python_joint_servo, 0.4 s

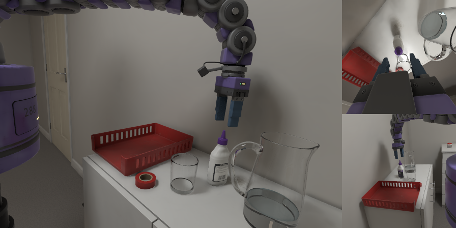R joints -6 27 13 4 -4 28 -19, 714 -155 1010, 0 -1 -100, 0 -100 1, 58. Torso joints 213. Camera 400 -610 1134, 29 93 -23, 96 -28 8
arm.servo_j([-0.098, 0.469, 0.219, 0.065, -0.075, 0.487, -0.329])
arm.gripper.move(0.058)
torso.move(0.213)

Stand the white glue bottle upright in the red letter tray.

arm.servo_j([-0.093, 0.489, 0.214, 0.061, -0.049, 0.475, -0.330])
arm.gripper.move(0.054)
